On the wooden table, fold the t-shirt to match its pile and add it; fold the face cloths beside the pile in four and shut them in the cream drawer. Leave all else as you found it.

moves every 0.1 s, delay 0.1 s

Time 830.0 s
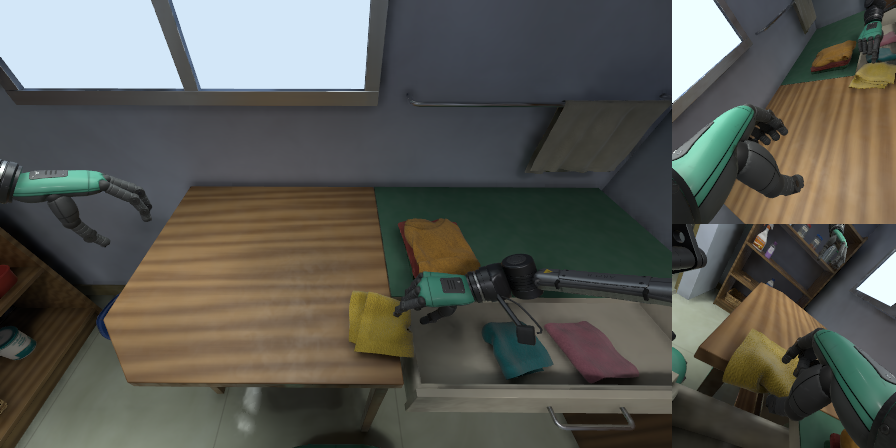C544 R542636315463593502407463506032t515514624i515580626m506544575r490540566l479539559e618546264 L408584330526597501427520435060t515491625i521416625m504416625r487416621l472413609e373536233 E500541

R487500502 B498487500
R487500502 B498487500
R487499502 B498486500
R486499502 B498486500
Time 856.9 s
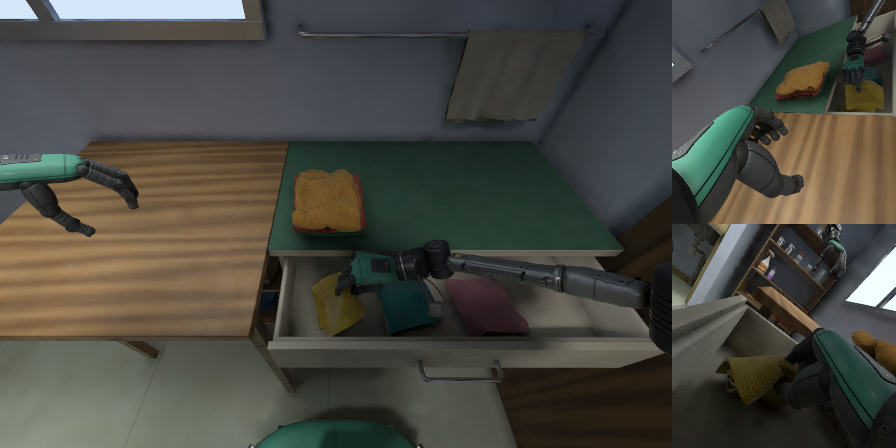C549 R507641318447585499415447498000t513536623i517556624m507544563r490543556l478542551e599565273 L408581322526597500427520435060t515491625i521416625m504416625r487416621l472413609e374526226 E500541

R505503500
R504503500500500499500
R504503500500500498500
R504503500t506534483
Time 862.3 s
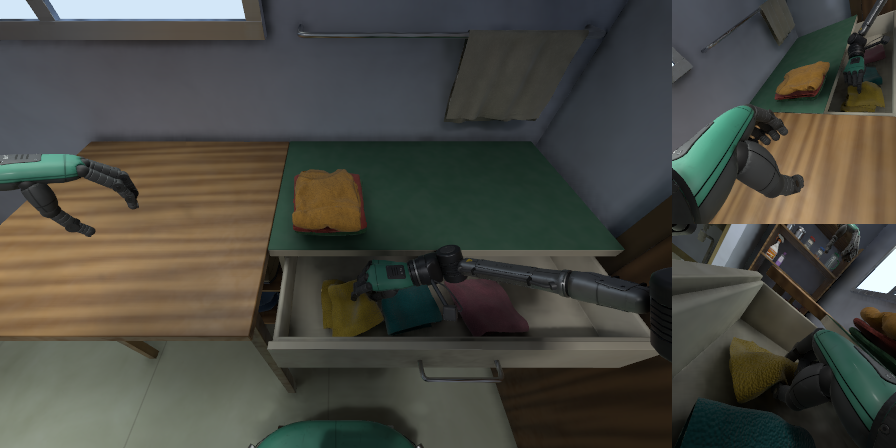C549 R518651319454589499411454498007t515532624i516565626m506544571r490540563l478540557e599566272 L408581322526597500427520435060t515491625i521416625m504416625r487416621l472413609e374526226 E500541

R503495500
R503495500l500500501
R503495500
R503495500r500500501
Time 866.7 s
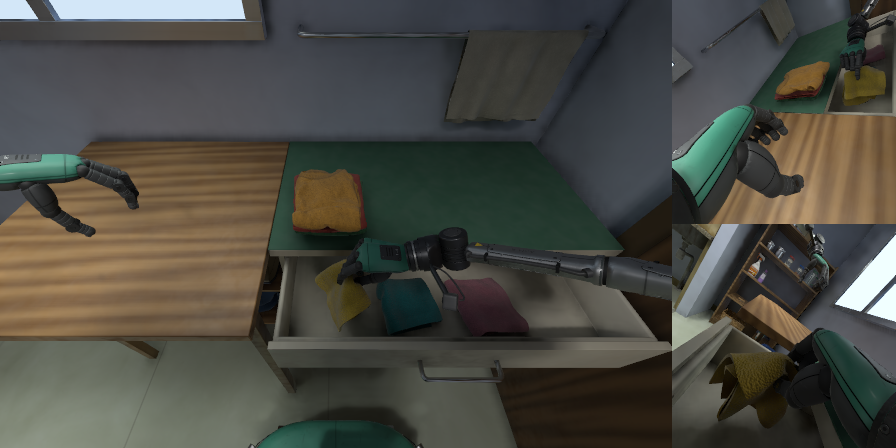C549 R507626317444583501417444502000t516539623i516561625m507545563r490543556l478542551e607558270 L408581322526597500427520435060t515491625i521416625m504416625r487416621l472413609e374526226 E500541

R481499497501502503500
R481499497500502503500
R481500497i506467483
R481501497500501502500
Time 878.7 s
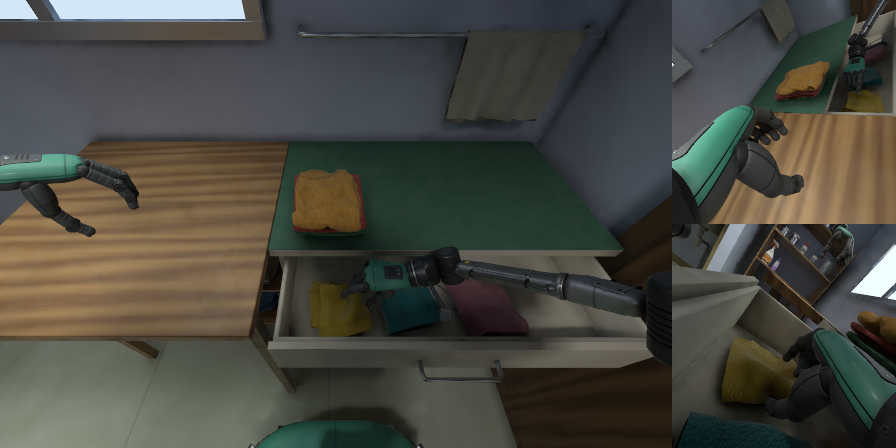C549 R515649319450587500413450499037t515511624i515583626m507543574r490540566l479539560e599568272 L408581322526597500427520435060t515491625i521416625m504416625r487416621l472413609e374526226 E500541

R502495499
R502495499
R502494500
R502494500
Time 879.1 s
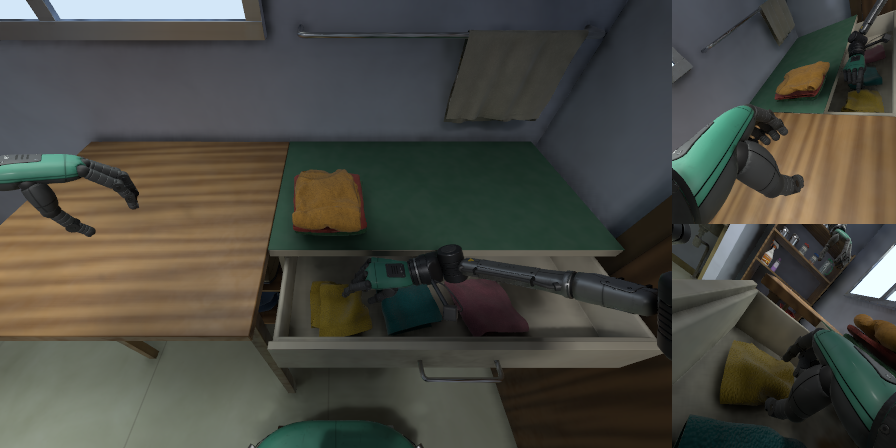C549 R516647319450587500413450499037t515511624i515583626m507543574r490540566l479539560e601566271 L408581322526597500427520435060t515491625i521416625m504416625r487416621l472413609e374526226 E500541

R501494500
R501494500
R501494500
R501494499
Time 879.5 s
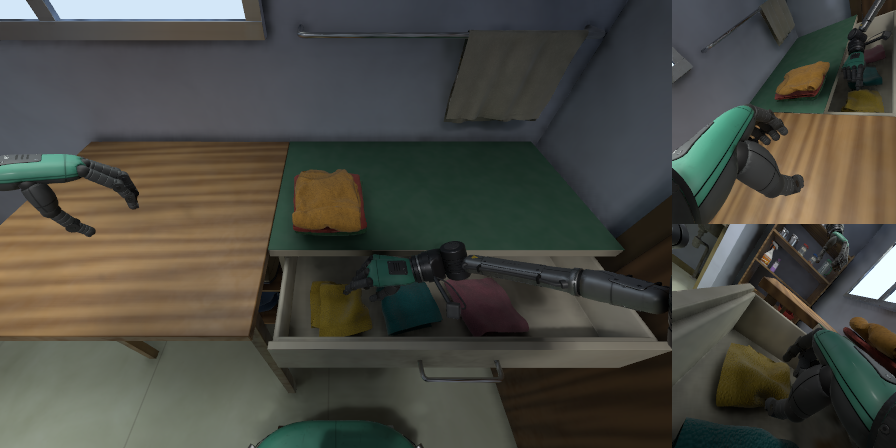C549 R517645319450587500413450499037t515511624i515583626m507543574r490540566l479539560e602564271 L408581322526597500427520435060t515491625i521416625m504416625r487416621l472413609e374526226 E500541

R501494499
R501494500
R500494500
R500494500
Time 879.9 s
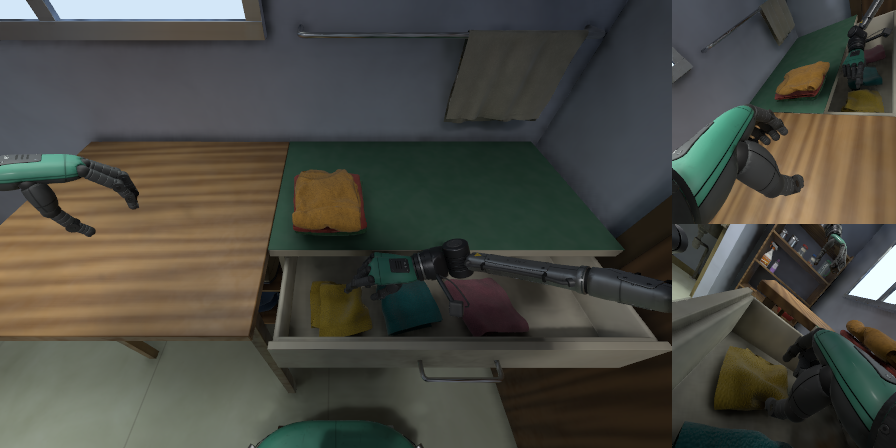C549 R517642319450587500413450499037t515511624i515583626m507543574r490540566l479539560e603563271 L408581322526597500427520435060t515491625i521416625m504416625r487416621l472413609e374526226 E500541

R500495500
R500497500
hold
hold
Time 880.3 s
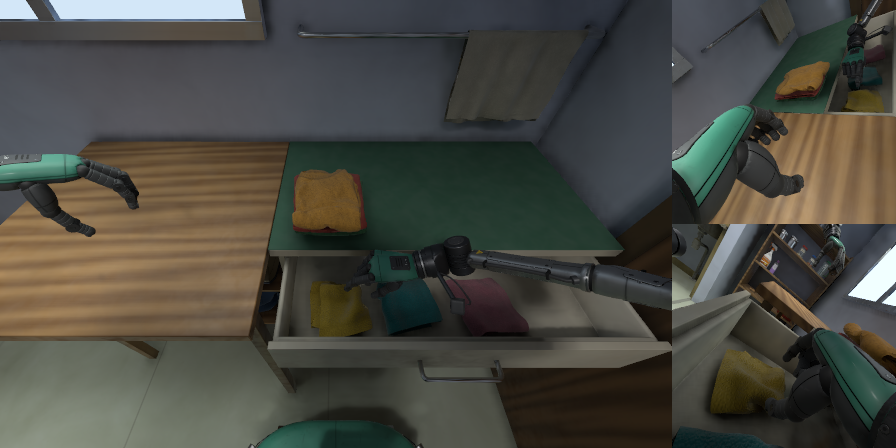C549 R517640319450587500413450499037t515511624i515583626m507543574r490540566l479539560e604562271 L408581322526597500427520435060t515491625i521416625m504416625r487416621l472413609e374526226 E500541

R503488497500502502500
R506475494501505504500
R510466491501508505500
R511464488500509505500
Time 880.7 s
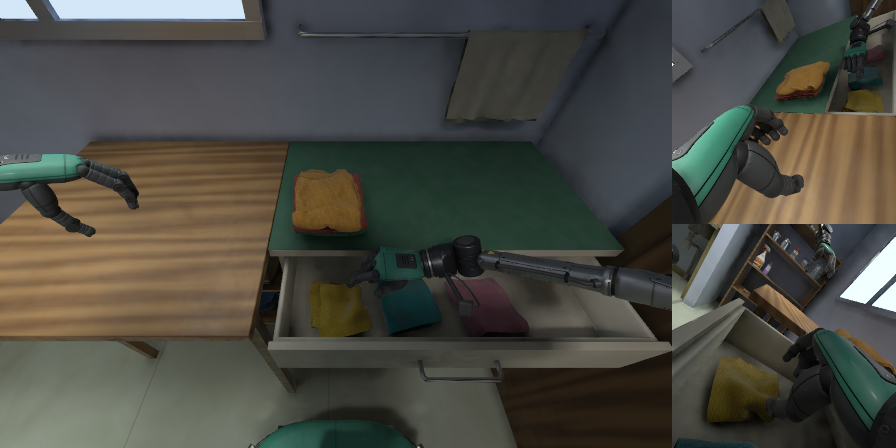C549 R519633317447585503415447503037t515511624i515583626m507543574r490540566l479539560e608560267 L408581322526597500427520435060t515491625i521416625m504416625r487416621l472413609e374526226 E500541

R512469487500510506500
R513477486501511506500
R514485484502513507500
R514489483502514507500
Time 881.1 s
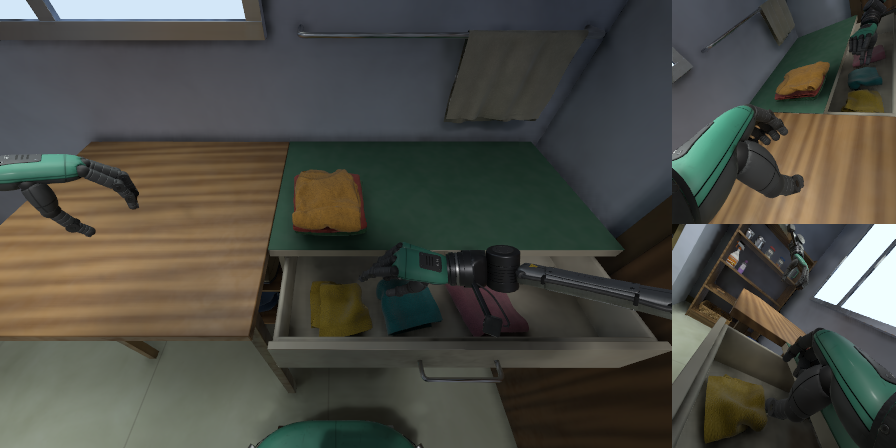C549 R524621312442580513421441516037t515511624i515583626m507543574r490540566l479539560e619554255 L408581322526597500427520435060t515491625i521416625m504416625r487416621l472413609e374526226 E500541

R516492482503514506500
R516493481503514505500
R517495479503515505500
R517495479502515506500
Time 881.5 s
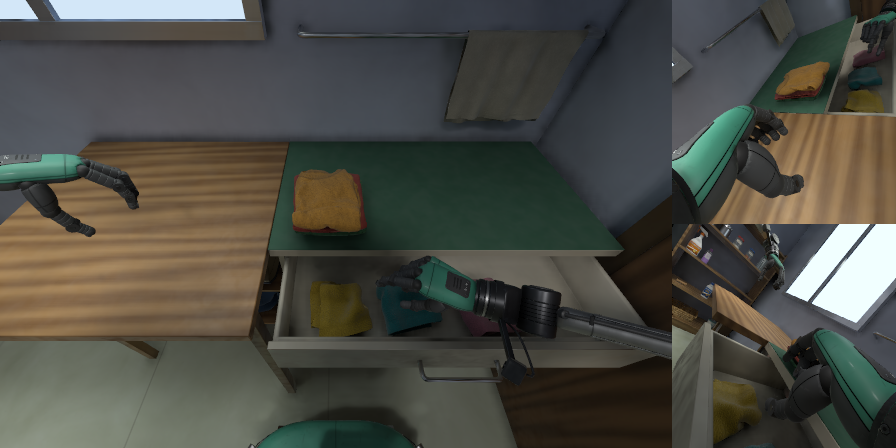C549 R531617304440575529431433529037t515511624i515583626m507543574r490540566l479539560e626552239 L408581322526597500427520435060t515491625i521416625m504416625r487416621l472413609e374526226 E500541

R517496479503514506500
R517497479503514506500
R517499479503515505500
R517500479503515505500
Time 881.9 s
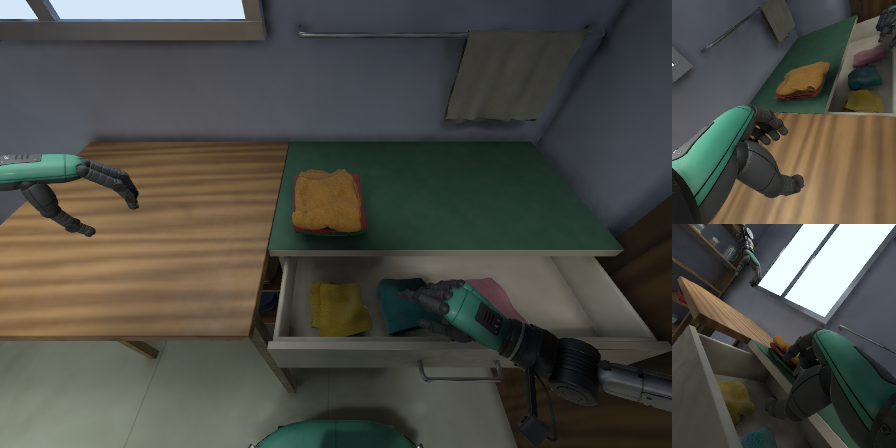C549 R538615295442568544445427540037t515510624i515583626m507543574r490540566l479539560e629545229 L408581322526597500427520435060t515491625i521416625m504416625r487416621l472413609e374526226 E500541

R517501478503515504500
R517502477503515503500
R517505476504515503500
R517507475504515503500
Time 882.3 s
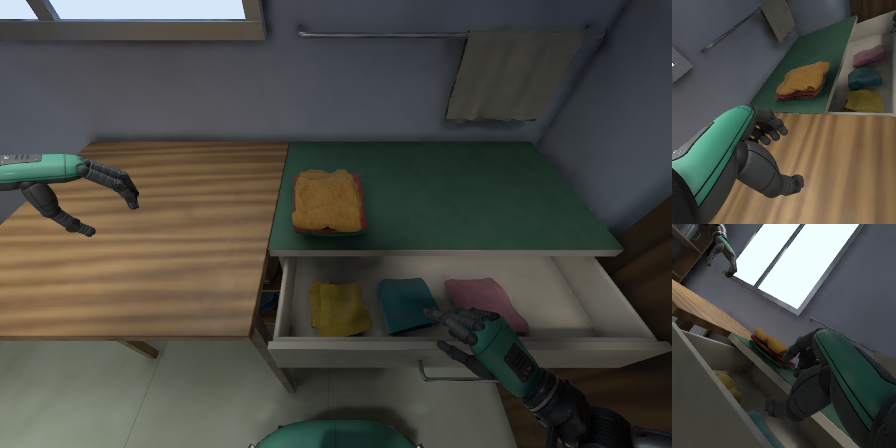C549 R546615286450563560459422547037t515510624i515583626m507543574r490540566l479539560e630540226 L408581322526597500427520435060t515491625i521416625m504416625r487416621l472413609e374526226 E500541

R517509474504515502500
R516511473504515502500
R515514475504515502500
R514516477504515502500t500502500i500499500
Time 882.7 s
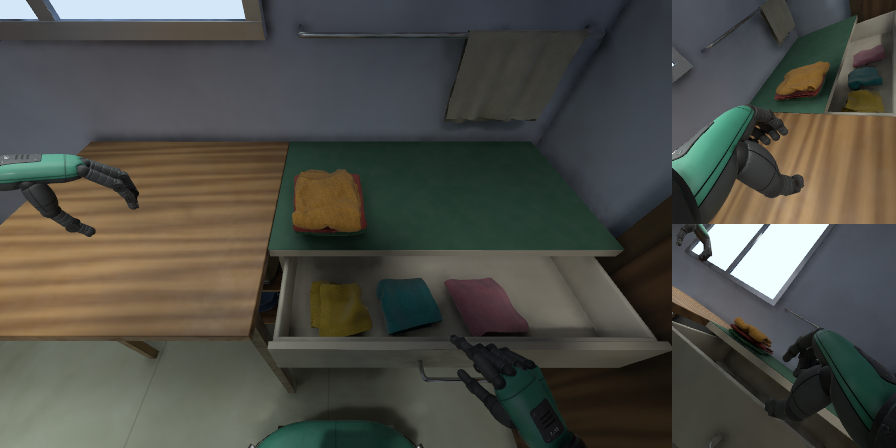C549 R554619275463557573472418550037t515510624i515583626m507543574r490540566l479539560e630544224 L408581322526597500427520435060t515491625i521416625m504416625r487416621l472413609e374526226 E500541

R513517481504515502500t500501500e493528497
R512519485504515502500
R510522490504514502500
R508527493503514501500t500501500
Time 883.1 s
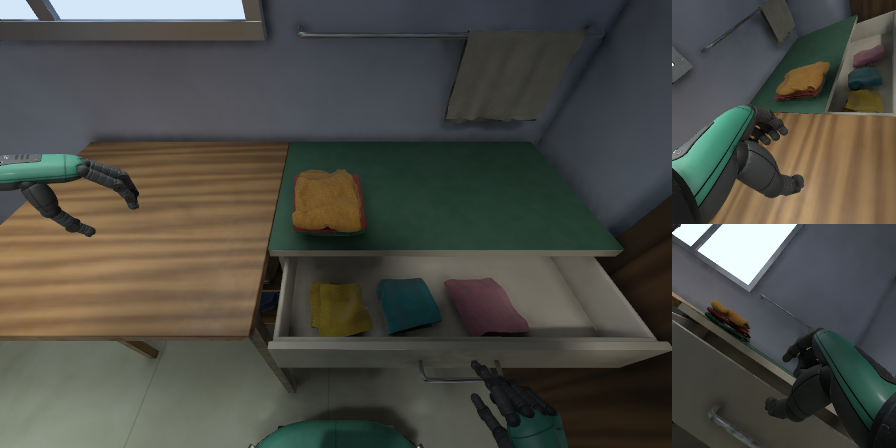C549 R561627268479552583486414550036t515511624i515582626m507543574r490540566l479539560e627556222 L408581322526597500427520435060t515491625i521416625m504416625r487416621l472413609e374526226 E500541

R506534495503514500500t501500500
R505539496503513500500
R504534498502510501500
R502526499501508500500
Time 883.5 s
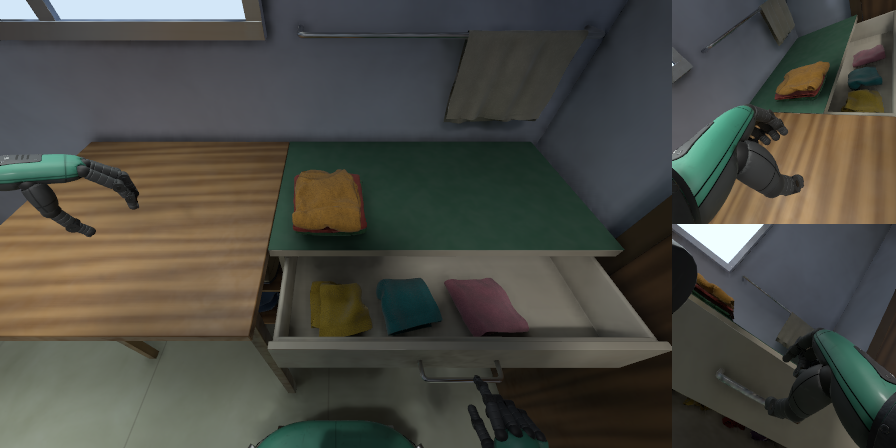C549 R565642266495547588497412547036t515512624i515582626m507543574r490540566l479539560e619572219 L408581322526597500427520435060t515491625i521416625m504416625r487416621l472413609e374526226 E500541

R501514500t499500500
R500504500500502500500
R500500500
hold
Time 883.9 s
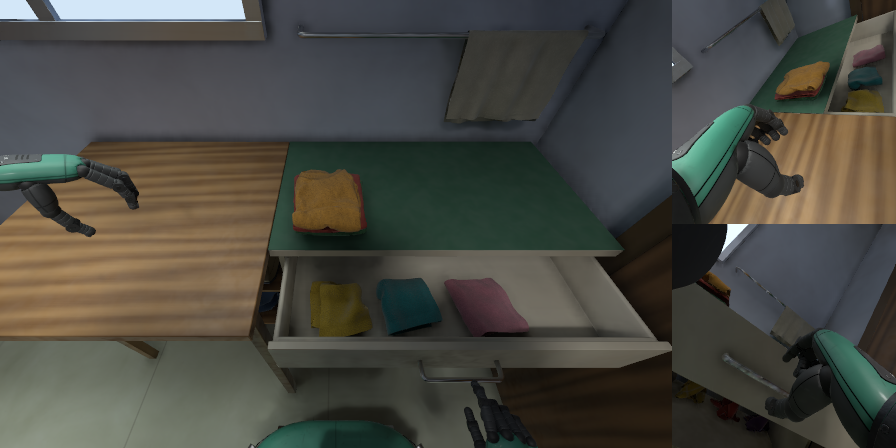C549 R565647266500546589500411546036t515512624i515582626m507543574r490540566l479539560e614578217 L408581322526597500427520435060t515491625i521416625m504416625r487416621l472413609e374526226 E500541

hold
Rt500497500i501503500m499500504r500500501
Rt500490501i502511501m499503520r499499514l500499504
Rt500482501i504516501m498524542r498511539l501500525
Rt500480499i505519499m498555545r495545553l497523546
Ri504513497m499553529r498560541l492558540
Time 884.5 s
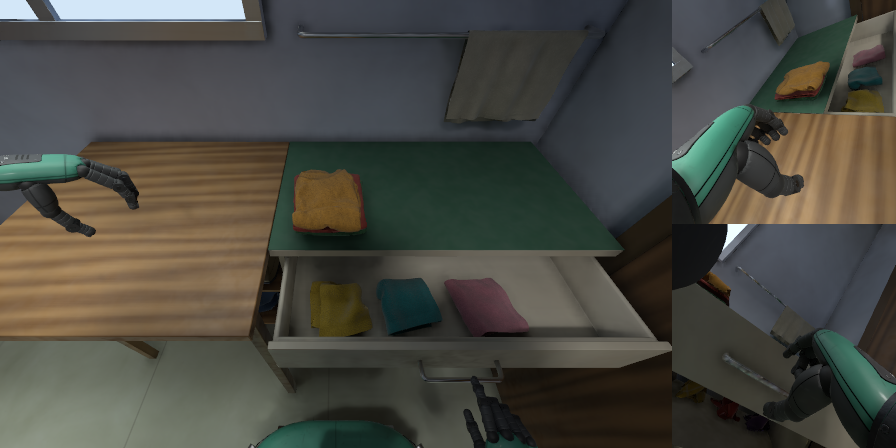C549 R565647266500547588500412547053t515502625i517593627m505547597r490539583l479537567e614578217 L408581322526597500427520435060t515491625i521416625m504416625r487416621l472413609e374526226 E500541

Rt501493498m500538509r499550517l492562517
Rm500518500r501528500l497539498
Rr501513498l500515493
Rl500507496
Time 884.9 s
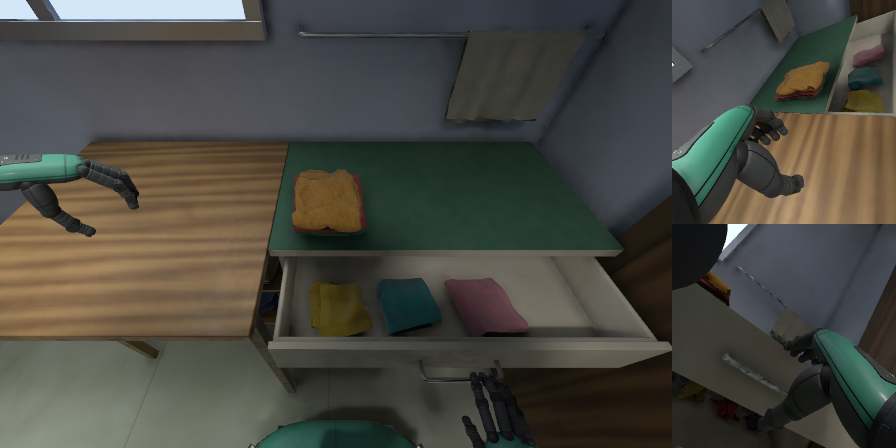C549 R565647266500547588499412547096t515488623i520602625m504602626r487600623l472597606e614578217 L408581322526597500427520435060t515491625i521416625m504416625r487416621l472413609e374526226 E500541

hold
Rl500501499
hold
Rl500499501
hold
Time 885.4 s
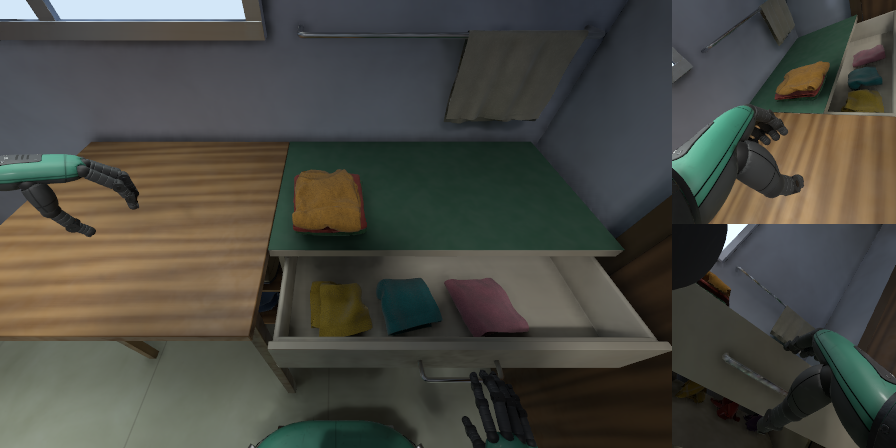C549 R565647266500547588499412547096t516488623i520602625m504606625r488607622l472603602e614578217 L408581322526597500427520435060t515491625i521416625m504416625r487416621l472413609e374526226 E500541

hold
Rl500501499
hold
hold
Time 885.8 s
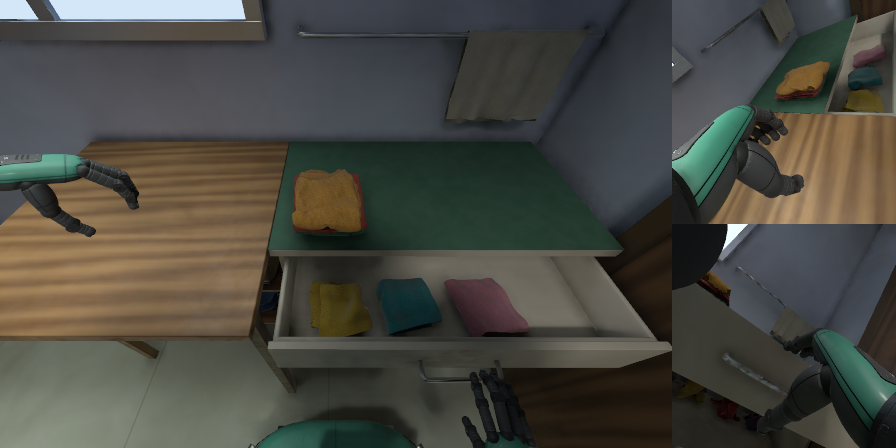C549 R565647266500547588500412547096t516488623i520602625m504606625r488607622l472603603e614578217 L408581322526597500427520435060t515491625i521416625m504416625r487416621l472413609e374526226 E500541

hold
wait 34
R500500501t499510501i501497500m500495500r500495500l500495503
R500501502t499516501i501492500m500489500r500490500l500490505
R500502503t500516501i500492500m500488500r500489500l500489505
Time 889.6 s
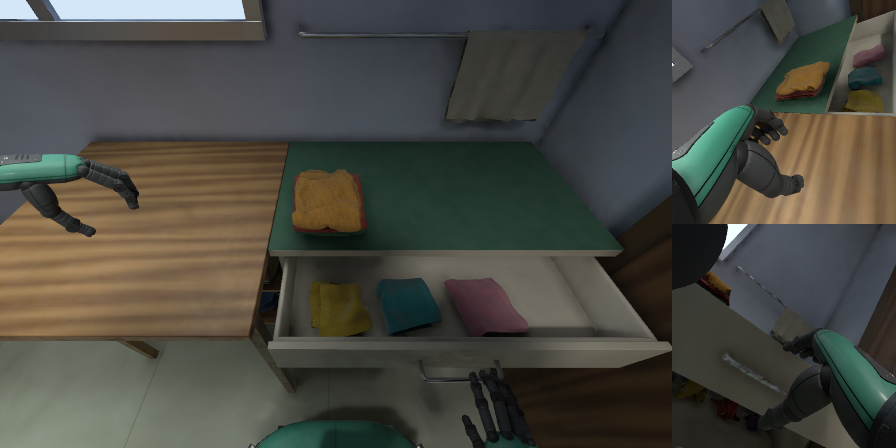C549 R565647266500547588499412547096t515490623i521601626m504605625r488605622l473600605e614578217 L408581322526597500427520435060t515491625i521416625m504416625r487416621l472413609e374526226 E500541

R500502503t500513500i500494499m500488500r500489500l500491503
R500502504t500513500i500493499m500488500r500489500l500490501
R500502505t500514500i500490499m500488500r500489500l500490500
R500502505t500513500i500490500m500488500r500489500l500493499
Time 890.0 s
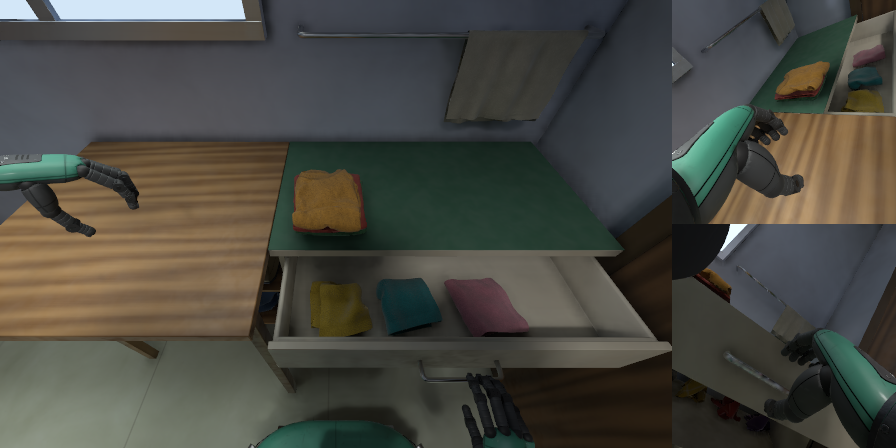C549 R565648268500547588499412547062t515511624i521589626m504588625r488589622l473584610e613579218 L408581322526597500427520435060t515491625i521416625m504416625r487416621l472413609e374526226 E500541

R500502504t500510500i500488500m500488500r500489500l500492499
R500502504t500508500i500488500m500488500r500488500l500496500
R500502505t500501500i500488500m500495500r500488500l500495500e500501506
R500502505t500502500i500495500m500494500r500494500l500496500
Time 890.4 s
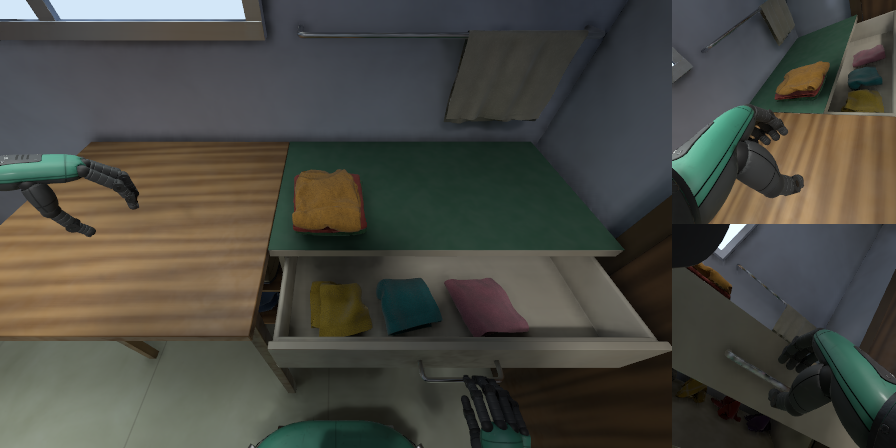C549 R565649270500547589500411547035t515524624i521574625m504573626r488575622l473575609e613580218 L408581322526597500427520435060t515491625i521416625m504416625r487416621l472413609e374526226 E500541

R500502504t500500499i500499500m500499500r500496500l500496500
R500502504t501512498i500495499m500495499
R500502504t500501500i500498500m500498500
R500502504t501508499i500494499m500497499
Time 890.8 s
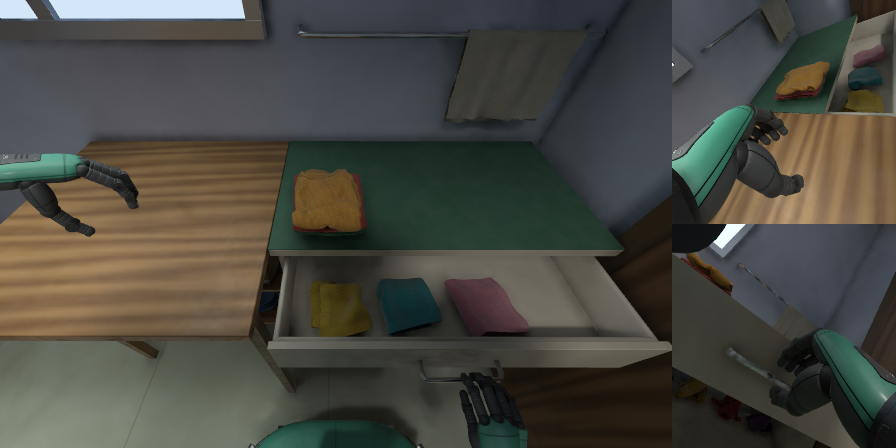C549 R565650272500547589500411547025t515529623i521568625m504569625r488569622l473571609e612580220 L408580322526597500427520435060t515491625i521416625m504416625r487416621l472413609e374526226 E500541

R500502504t499496501i500501500m500500501
R500502504m500501500
R500502504m500501500
R500502505500499500500
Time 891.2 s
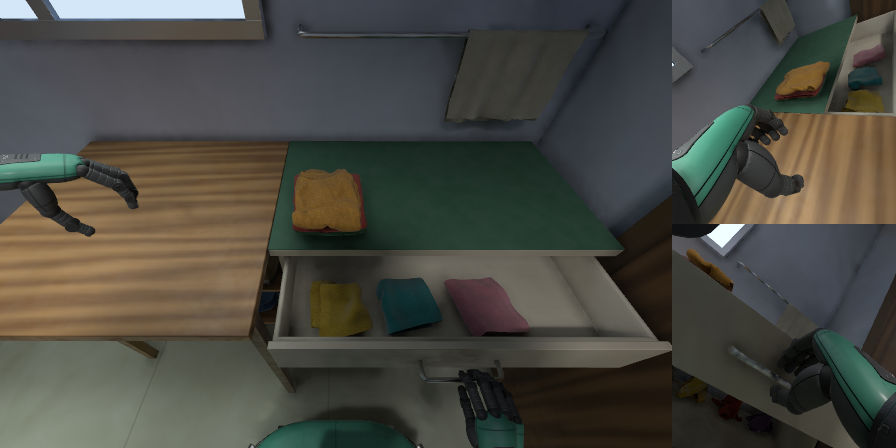C549 R565651274500547588500412547026t515527624i521568625m504568625r488569622l473571609e612581220 L408580322526597500427520435060t515491625i521416625m504416625r487416621l472413609e374526226 E500541

R500502505t500499500
R500502504
R500502504
R500502504
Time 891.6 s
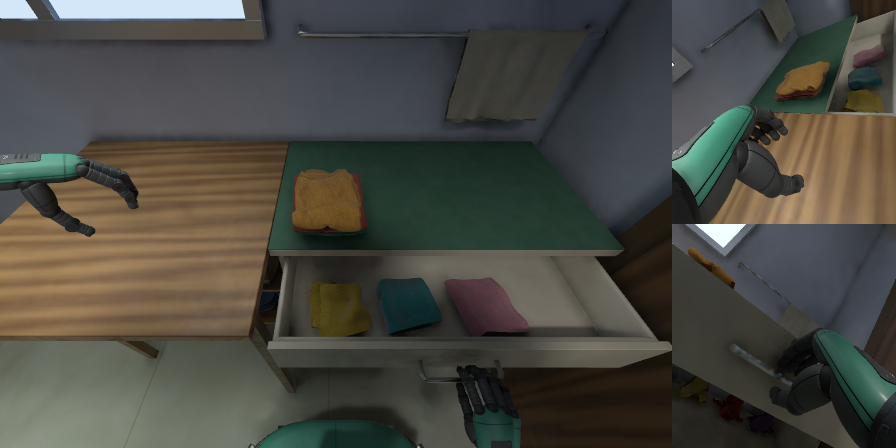C549 R565652276499547589499411547028t515526624i521568625m504569625r488569622l473571609e612581221 L408580322526597500427520435060t515491625i521416625m504416625r487416621l472413609e374526226 E500541

R500502503
R500501502
hold
hold
